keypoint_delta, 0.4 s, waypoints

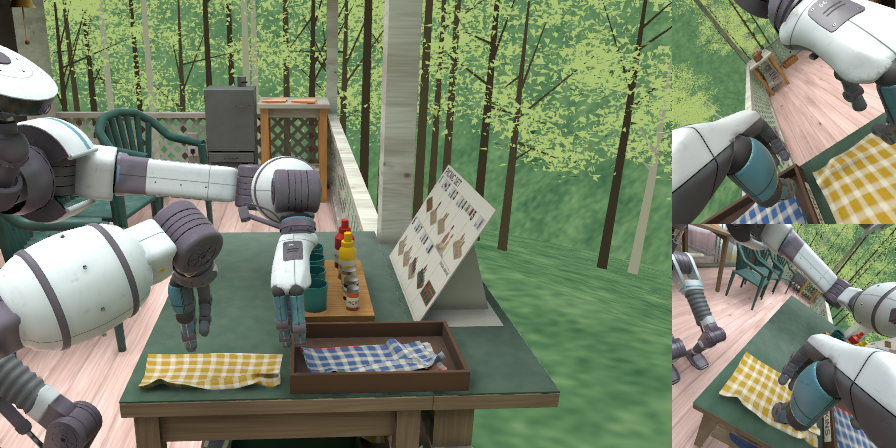R -245 526 986, 0 100 1, -6 -1 100, 31, tips 21 32 153, 30 84 154, 6 84 154. L -74 525 997, 5 100 1, -6 -1 100, 32, tips 21 -32 153, 30 -84 155, 6 -84 154. Base. Camera 633, 0 31 95, 100 -1 0

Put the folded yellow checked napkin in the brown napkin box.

R440530490500500500500500500t500500500i500500500m500500500 L441530490498500504498500496t500500500i500500500m500500500 B501500500
